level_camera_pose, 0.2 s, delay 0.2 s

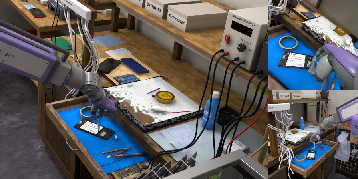R -54 847 1277, -19 98 5, 75 11 65, 0, tips 18 39 103, 19 55 103, 7 33 70, -8 29 64, -17 31 57. Camera 934, 5 48 88, 99 -10 0
R487712569481598505575511565000t500500500i500500500m500500500r500500500l500500500

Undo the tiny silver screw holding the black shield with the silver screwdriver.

R487712569480598497541511590000t503519487i504485489r500500499l501500501
